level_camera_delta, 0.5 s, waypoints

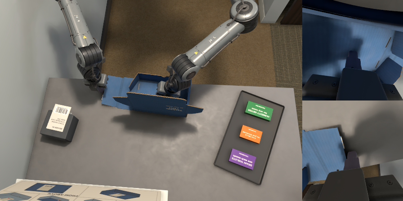R -299 1081 461, 0 100 1, -99 0 16, 0. L -20 1088 415, -37 93 5, -92 -38 13, 0. Base. Camera 1903, -5 94 34, 100 6 0

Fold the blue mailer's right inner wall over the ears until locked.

R510503500 L500511501500500499501
